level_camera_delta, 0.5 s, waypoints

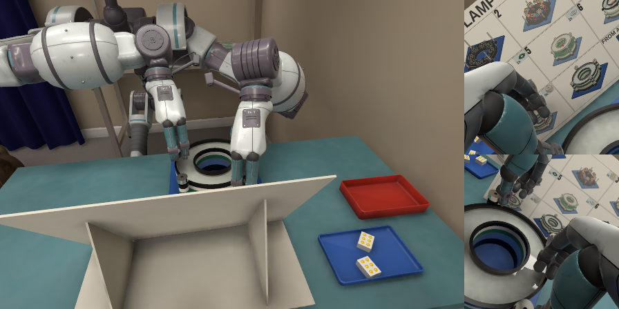R -145 382 562, 0 100 0, 22 0 -98, 48, tips 12 18 153, 33 86 154, 9 86 154. L 20 383 432, 0 100 0, 3 0 100, 43, tips 29 -23 154, 33 -86 154, 9 -86 154. Base. Camera 482, -1 59 81, 100 2 0

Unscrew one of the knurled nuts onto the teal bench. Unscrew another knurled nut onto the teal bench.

R520500518500500500484t512516500i500500500m500501500 L525501512500500500489t488490498i500500500m500500500 B500501501
